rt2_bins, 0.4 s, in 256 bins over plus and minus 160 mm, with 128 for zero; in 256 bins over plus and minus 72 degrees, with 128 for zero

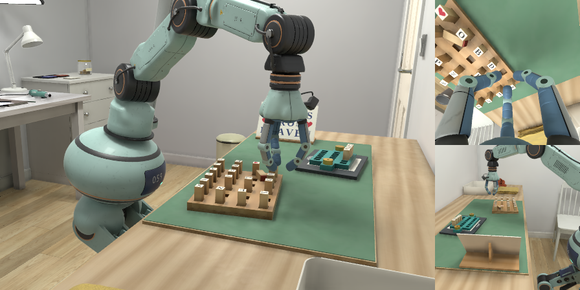R 507 -379 106, 0 0 -100, 48 -88 0, 24, tips 0 -20 146, 17 10 147, -17 10 147. Base. Camera 652 -1195 345, -31 92 -24, 94 33 3

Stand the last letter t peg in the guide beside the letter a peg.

0 116 90 115 129 128 93 211 128 128 128 128 128 128 128 128 128 128 128 128
